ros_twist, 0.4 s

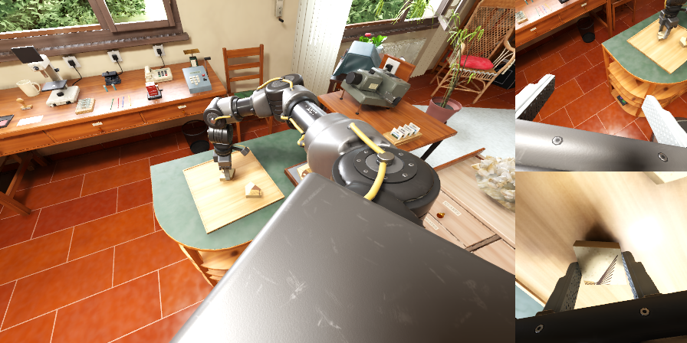R 548 -425 41, 0 0 -100, -69 73 0, 52. L 555 238 483, 45 -67 -60, -89 -34 -30, 110. Base. Head -52 49. Camera 99 -62 691, 40 -52 -75, -79 -62 0

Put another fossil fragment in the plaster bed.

right_twist: {linear: {x: -0.018, y: -0.019, z: 0.094}, angular: {x: 0.00, y: 0.00, z: 0.11}}
right_gripper: {position: 0.042}
left_twist: {linear: {x: 0.000, y: 0.000, z: 0.000}, angular: {x: 0.00, y: 0.00, z: 0.00}}
left_gripper: {position: 0.110}
cmd_vel: {linear: {x: 0.000, y: 0.000}, angular: {z: 0.000}}
head: {pan: 0.00, tilt: 0.00}
